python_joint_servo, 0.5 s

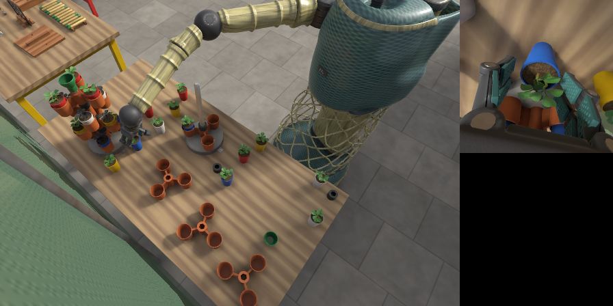R joints 95 15 55 47 97 68 -90, 1049 -220 76, 19 -28 -94, 84 55 0, 70. Torso joints 578. Base. Camera 958 610 1129, -23 -45 -86, -89 46 0
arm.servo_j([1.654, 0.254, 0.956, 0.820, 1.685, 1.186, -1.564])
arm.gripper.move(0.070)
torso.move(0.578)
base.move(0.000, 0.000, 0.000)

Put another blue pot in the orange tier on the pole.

arm.servo_j([1.671, 0.259, 0.959, 0.833, 1.688, 1.197, -1.563])
arm.gripper.move(0.051)
